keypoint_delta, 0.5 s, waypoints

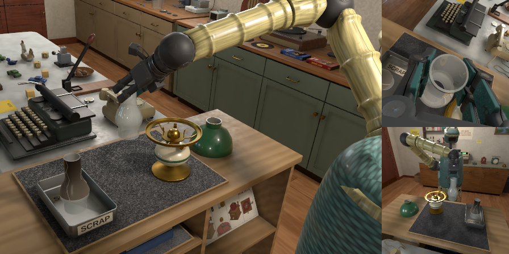R -145 420 987, -58 68 46, 62 0 78, 41. Camera 742, 4 47 88, 100 -8 0

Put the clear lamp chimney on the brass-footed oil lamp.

R609472567498499482471500473
